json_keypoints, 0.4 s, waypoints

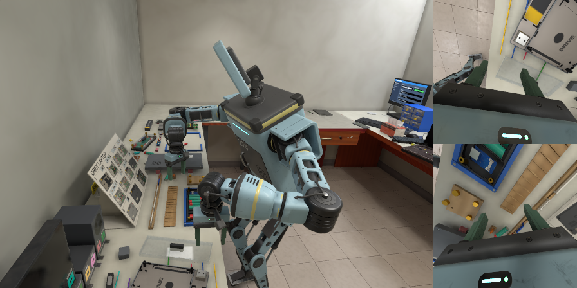R 436 -115 887, 1 2 -100, 85 52 2, 79. L 443 379 906, -1 1 -100, 96 -28 -1, 70. Base. Camera 689 991 1530, -35 -85 -39, -93 37 4
{"right": {"points": [434.9, -117.2, 1007.1, 393.6, -140.5, 886.3, 477.8, -89.3, 887.9]}, "left": {"points": [443.7, 378.2, 1026.3, 486.5, 366.2, 906.0, 399.6, 391.5, 906.6]}, "base": [0.0, 0.0, 0.000]}

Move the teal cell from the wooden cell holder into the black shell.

{"right": {"points": [460.5, -234.8, 987.4, 435.4, -276.9, 866.6, 485.2, -188.4, 868.1]}, "left": {"points": [443.6, 378.1, 1026.4, 486.4, 366.2, 906.1, 399.5, 391.5, 906.7]}}
